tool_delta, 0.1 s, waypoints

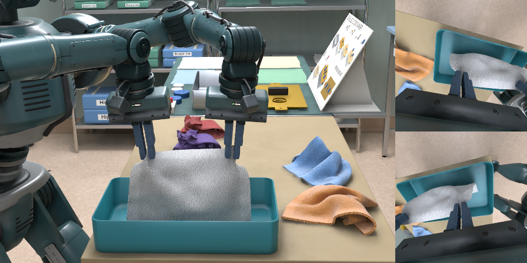R -105 395 1073, 10 99 11, -99 9 6, 5. L 56 396 1068, -7 99 12, -100 -8 4, 5. Base. Camera 576, -1 32 95, 100 3 0

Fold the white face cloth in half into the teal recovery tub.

R526500512500509499502 L527498512500508501502 B500500500
